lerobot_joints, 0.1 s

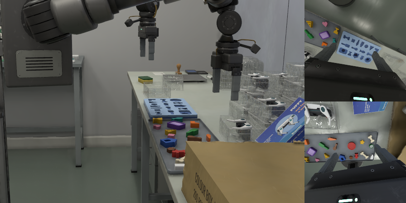R joints 110 22 -114 87 -75 19 154, 581 -207 204, 0 0 -100, 0 -100 0, 110. L joints 125 41 -121 110 -75 22 155, 493 322 258, 0 0 -100, 0 100 0, 110. Torso joints 685. Camera -1 -1314 452, 30 93 -22, 95 -30 2
{"right_j1.pos": 109.9, "right_j2.pos": 21.8, "right_j3.pos": -113.6, "right_j4.pos": 86.6, "right_j5.pos": -75.1, "right_j6.pos": 19.3, "right_j7.pos": 153.6, "right_grip.pos": 100, "left_j1.pos": 125.1, "left_j2.pos": 41.5, "left_j3.pos": -120.7, "left_j4.pos": 110.4, "left_j5.pos": -75.3, "left_j6.pos": 21.9, "left_j7.pos": 154.7, "left_grip.pos": 100, "t1.pos": 685.3}

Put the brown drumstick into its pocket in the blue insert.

{"right_j1.pos": 109.8, "right_j2.pos": 21.8, "right_j3.pos": -113.6, "right_j4.pos": 86.6, "right_j5.pos": -75.1, "right_j6.pos": 19.3, "right_j7.pos": 153.5, "right_grip.pos": 100, "left_j1.pos": 125.1, "left_j2.pos": 41.5, "left_j3.pos": -120.7, "left_j4.pos": 110.3, "left_j5.pos": -75.3, "left_j6.pos": 21.9, "left_j7.pos": 154.7, "left_grip.pos": 100, "t1.pos": 685.3}
